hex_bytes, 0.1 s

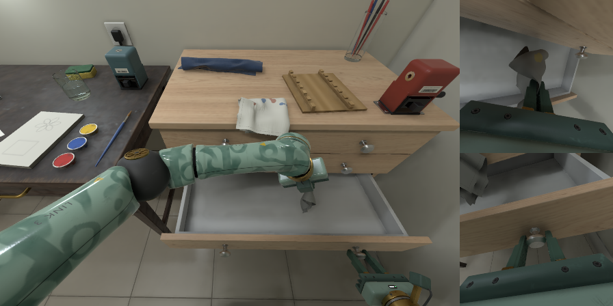R 387 592 93, 1 53 85, 100 0 -1, 34. L 237 453 254, 53 84 12, 85 -52 -9, 3. Base. Head 0 50. Camera 1107, 0 77 64, 100 0 0

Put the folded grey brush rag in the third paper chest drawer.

800800800800800800C7E7FE8338567E77FE7FBF75800800800800800
